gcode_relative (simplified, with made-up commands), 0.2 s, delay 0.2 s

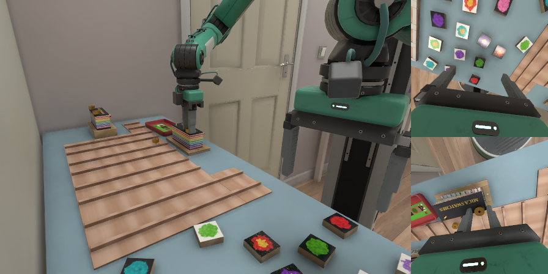R 344 -392 74, 0 -1 -100, 31 95 -1, 34. L 496 66 138, 0 0 -100, 0 -100 0, 110. Base. Camera 816 143 304, -67 -66 -34, -70 71 0

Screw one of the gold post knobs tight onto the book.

T1 G91 G1 X-0.1 Y0.2 Z0.5 A0.0 B0.0 C25.1 S34.0
